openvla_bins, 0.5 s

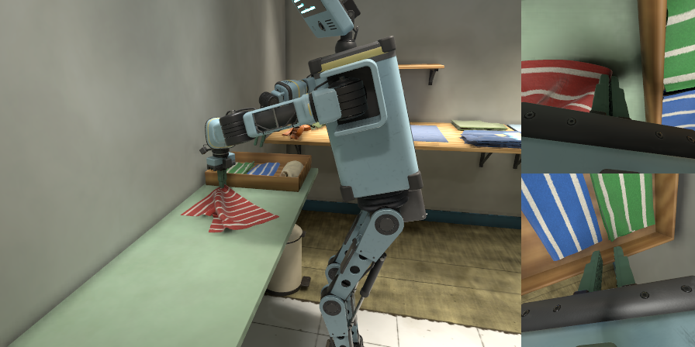R -10 -142 1756, -23 90 38, -93 -32 19, 18. L -153 43 1494, 3 95 32, 67 -25 70, 2. Base. Camera 548, -3 -95 -32

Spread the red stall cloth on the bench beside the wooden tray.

128 128 128 128 128 128 42 128 128 128 128 126 127 97 128 128 128
